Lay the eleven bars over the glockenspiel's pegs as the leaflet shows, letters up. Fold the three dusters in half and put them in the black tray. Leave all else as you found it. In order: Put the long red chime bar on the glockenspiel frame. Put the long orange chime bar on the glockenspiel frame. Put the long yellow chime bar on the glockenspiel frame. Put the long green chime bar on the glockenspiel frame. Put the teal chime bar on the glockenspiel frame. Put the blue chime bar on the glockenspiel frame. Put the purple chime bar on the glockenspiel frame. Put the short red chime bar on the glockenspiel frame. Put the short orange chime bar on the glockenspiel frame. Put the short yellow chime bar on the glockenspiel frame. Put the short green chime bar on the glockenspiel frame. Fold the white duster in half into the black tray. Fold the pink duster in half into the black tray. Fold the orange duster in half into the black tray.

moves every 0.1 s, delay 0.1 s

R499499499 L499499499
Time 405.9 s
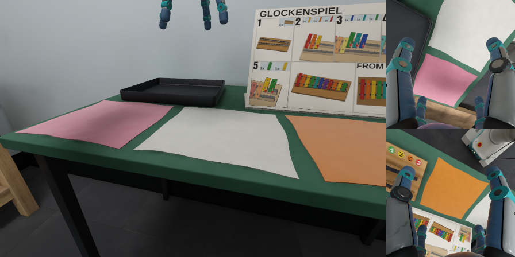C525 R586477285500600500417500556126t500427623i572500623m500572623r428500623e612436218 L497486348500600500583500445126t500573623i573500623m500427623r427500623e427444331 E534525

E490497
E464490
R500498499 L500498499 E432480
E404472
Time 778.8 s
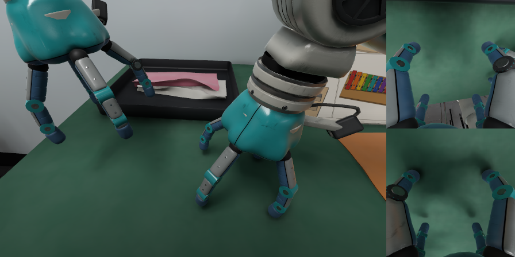C540 R511551284483599501425488435117t500434623i566500623m500565624r435500623e591512274 L468532297517598499575488564117t500566623i565500624m500435624r435500624e388487288 E504540

R496499500
hold
Ri499500500
hold
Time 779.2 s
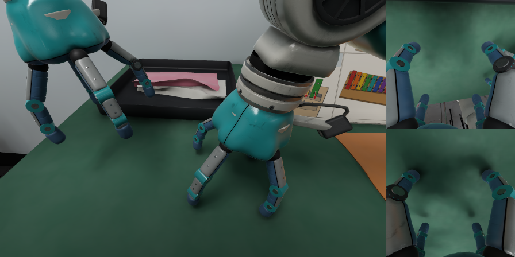C540 R510551285483599501425488435117t500434623i566500623m500565624r435500623e590512274 L468532297517598499575488564117t500566623i565500624m500435624r435500624e388487288 E504540

R501499499
R504495499
R508491498
R514489498
R521490498
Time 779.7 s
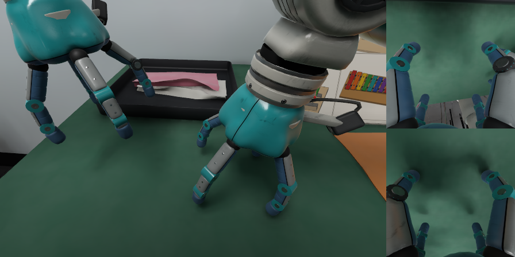C540 R512549284483599501425488435117t500434623i565500623m500565624r435500623e591511274 L468532297517598499575488564117t500566623i565500624m500435624r435500624e388487288 E504540

R529493497
R535495496
R537496496
R538497496
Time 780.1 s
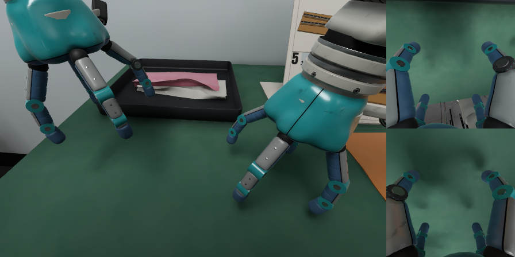C540 R525546283483599501425488435117t500434623i565500623m500565624r435500623e603509270 L468532297517598499575488564117t500566623i565500624m500435624r435500624e388487288 E504540

R538498497
R537498497
R537498496
R538498496e531488472
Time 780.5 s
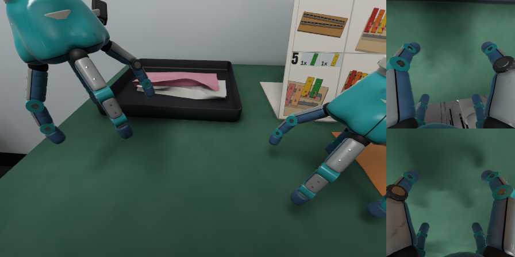C540 R544546282483598502425488436117t500434623i565500623m500565624r435500623e622503258 L468532297517598498575488564117t500566623i565500624m500435624r435500624e388487288 E504540

R538498496e529487471
R537499497
R531503497
R524507498
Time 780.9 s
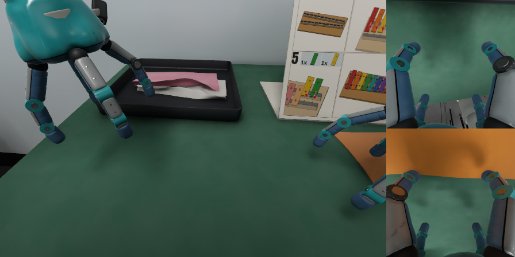C540 R558546281483598502425488435117t500434623i565500623m500565624r435500623e631498249 L468532297517598498575488564117t500566623i565500624m500435624r435500624e388487288 E504540

R517508498
R512507499
R506504499
hold
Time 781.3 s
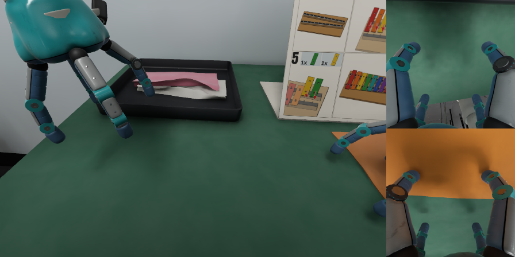C540 R565549281483598502425488435117t500434623i565500623m500565624r435500623e636495241 L468532297517598499575488564117t500566623i565500624m500435624r435500624e388486288 E504540

hold
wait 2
R500500499
R499501499
R499502500
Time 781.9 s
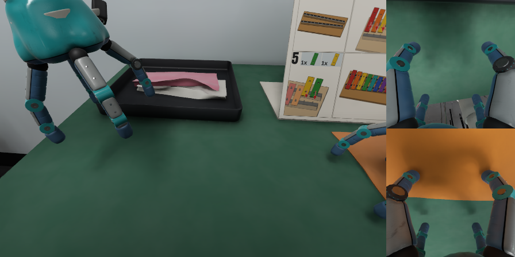C540 R565550281483599502425488436117t500434623i565500623m500565624r435500623e636495241 L468532297517598499575488564117t500566623i565500624m500435624r435500624e388486288 E504540

R500502500
R500502499
R500501499
R500502499
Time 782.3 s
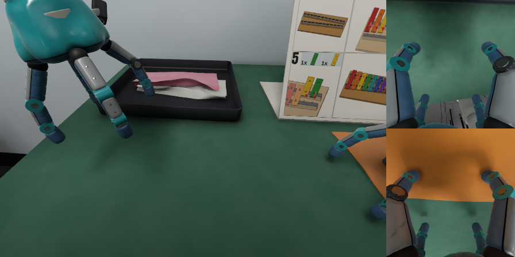C540 R565551281483599502425488435117t500434623i565500623m500565624r435500623e636496241 L468532297517598499575488564117t500566623i565500624m500435624r435500624e388486288 E504540

hold
hold
R499501499
R498501499i501500501
R497501499
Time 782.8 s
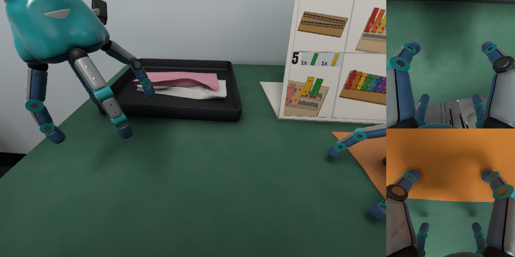C540 R565551281484599501424488435117t500434623i566500623m500565624r435500623e635496242 L468532297517598499575488564117t500566623i565500624m500435624r435500624e388487288 E504540

R495501499i500500501
R493501499
R492501498i497500501
R491501499
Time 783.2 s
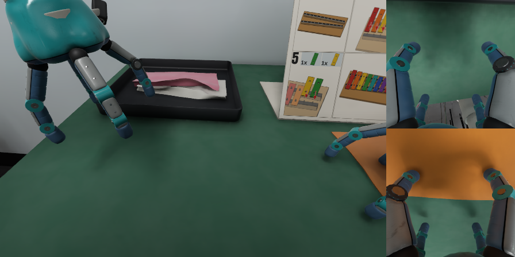C540 R563551281484599501425489435117t500434623i569500623m500565624r435500623e634497243 L468532297517598499575488564117t500566623i565500624m500435624r435500624e388486288 E504540

R491500499i494500501
R490500500t500502501
R490500500i492500502
R491500500t500503501
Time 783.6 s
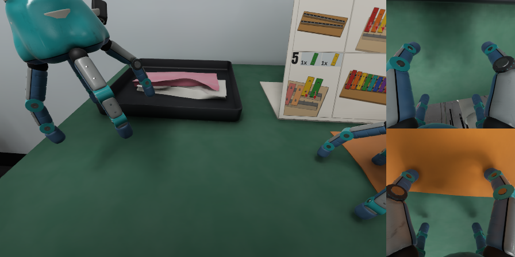C540 R559551281484599501425489435119t500433623i569500622m500565624r435500623e632499246 L468532297517598499575488564117t500566623i565500624m500435624r435500624e388486288 E504540

R491500500i492500502
R491500500t500503501
R492500500t500503501i492500502
R493500500
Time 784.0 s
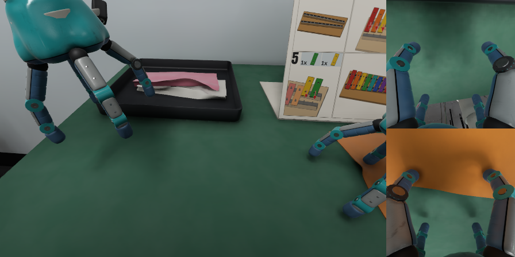C540 R557551281484599501424489435118t500433623i567500623m500565624r435500623e630500248 L468532297517598499575488564117t500566623i565500624m500435624r435500624e388486288 E504540

R495500500t500503501i492500502
R496501499t500503501
hold
hold
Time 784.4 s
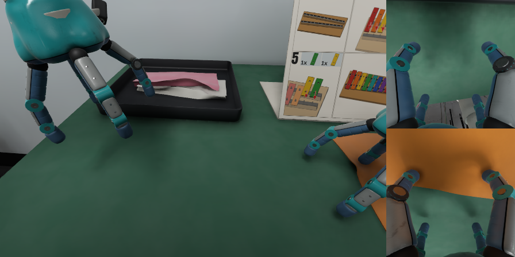C540 R555551282484599501424489436118t500434623i566500623m500565624r435500623e629501249 L468532297517598499575488564117t500566623i565500624m500435624r435500624e388486288 E504540

R499497499499500502500t500504501
R501494499
R507493500t500503500i499500500
R513493499500500501500t500499499i504500499
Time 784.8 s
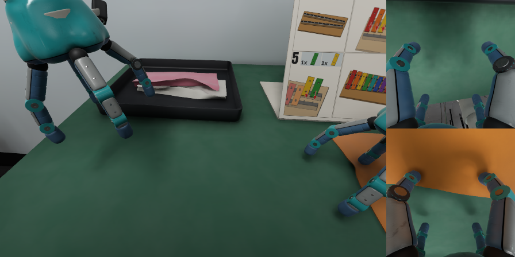C540 R555550281483599500425487436115t500437624i560500624m500565624r435500623e630500249 L468532297517598499575488564117t500566623i565500624m500435624r435500624e388486288 E504540

R516494499t500497499i505500499
R517497500i505500499
R515501500
R512503499
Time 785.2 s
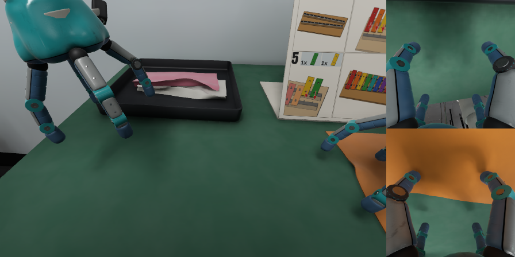C540 R562548282482598500425487435116t500435623i564500624m500565624r435500623e634496245 L468532297517598499575488564117t500566623i565500624m500435624r435500624e388486288 E504540

R508503499
R504502499
hold
hold
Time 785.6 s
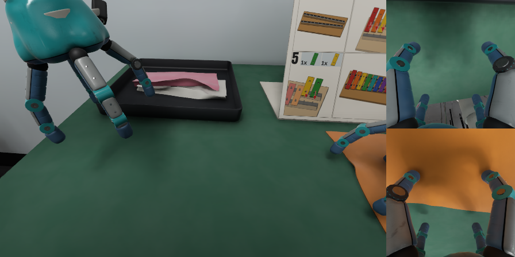C540 R565550281482598500425487436117t500435623i565500623m500565624r435500623e636495242 L468532297517598499575488564117t500566623i565500624m500435624r435500624e388486288 E504540

hold
R500500500
R499502500
R499503499
R499503499
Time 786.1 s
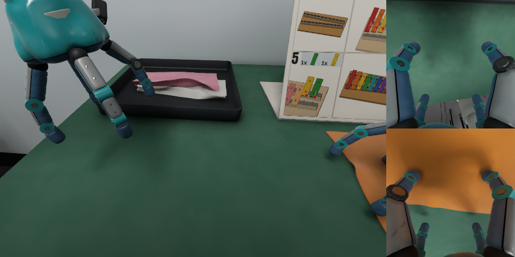C540 R565551282482598500425487436117t500435623i565500623m500565624r435500623e636495242 L468532297517598499575488564117t500566623i565500624m500435624r435500624e388486288 E504540

R499503499
hold
hold
hold
hold
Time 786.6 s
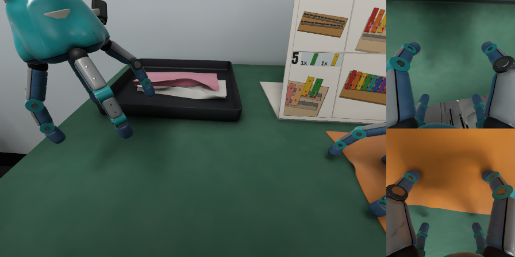C540 R565551282484599501424488436117t500435623i566500623m500565624r435500623e635496242 L468532297517598499575488564117t500566623i565500624m500435624r435500624e388486288 E504540

Ri499500500
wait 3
R498503499
R497503499
R495502500
R493502500
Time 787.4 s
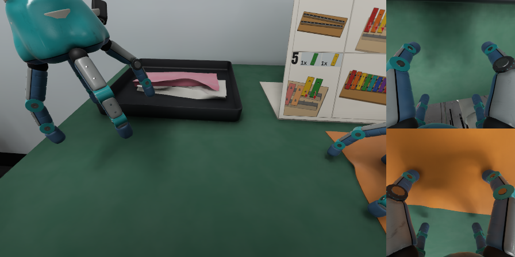C540 R565551282484599501424488436118t500434623i566500623m500565624r435500623e635496242 L468532297517598499575488564117t500566623i565500624m500435624r435500624e388487288 E504540

R492502500t500502501i498500501
R491501500
R490501500t500505502i496500502
R490501500i495500502
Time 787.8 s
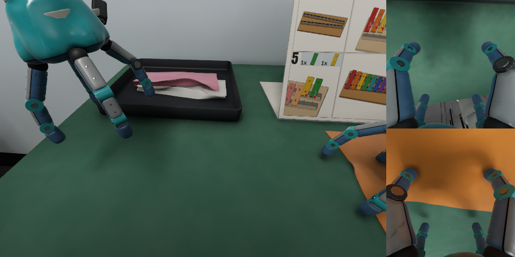C540 R562551282484599501424488436121t500431622i569500622m500565624r435500623e634497244 L468532297517598499575488564117t500566623i565500624m500435624r435500624e388486288 E504540

R490501499t500507502i494500502
R491501499t500508502i493500502
R491501499t500507501i494500502m500499500r502500500
R491502499t500509502i488500503m500491502r509500502
